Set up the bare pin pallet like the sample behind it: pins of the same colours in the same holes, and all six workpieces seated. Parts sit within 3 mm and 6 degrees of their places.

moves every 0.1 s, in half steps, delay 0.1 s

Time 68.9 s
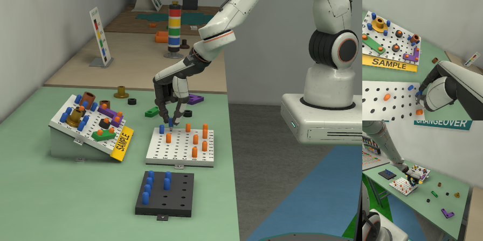C518 R500635671500600500418500558002t522550676i523580678m509564589r486561580l469560572e597501693

R501508502
R501508502
hold
hold
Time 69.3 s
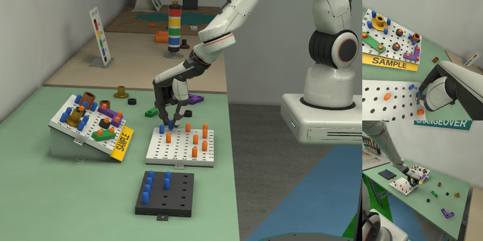C518 R500636671500600500418500558002t522550676i523580678m509564589r486561580l469560572e596502692

hold
R502502501
R502506501t501506498i501494498
R501508502t500502499i500498499
R501506502t500499500i500501500
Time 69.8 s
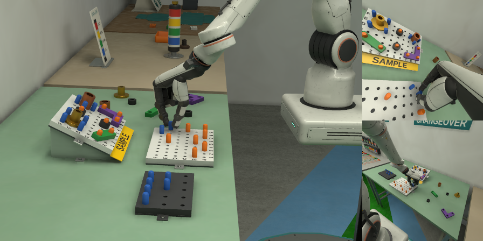C518 R500638671500600500418500558002t522550676i523580678m509564589r486561580l469560572e595502692

Rt500499500i500501500
R502496501t500498500i500502500
R502480501t500498500i499503500
R501460496t500498500
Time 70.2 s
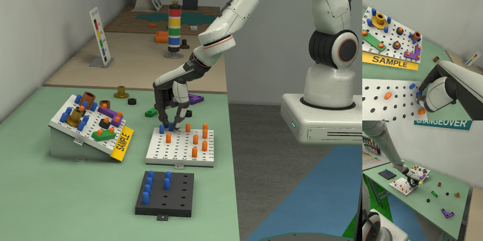C518 R500638671500600500418500558005t521547676i523582678m509564589r486561580l469560572e596502692

R500444471i499504500m500500503r500499502l500499502
R501442442t500501500m500498509r500500505l501496504
R501462413t500501500m500499506r500498505l500498506
R502484396m499499509r500497509l501499504
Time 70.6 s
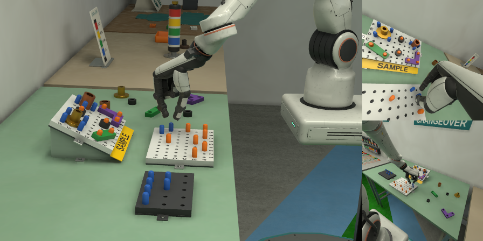C518 R500628664500600500419500558008t521546676i522586678m509564593r486560582l469558574e600501692

R501496385m499499507l501499508
R502498388m500499507r499501505l501499506
R502498388m500500503r500500503l501499505
R502498386m500500502
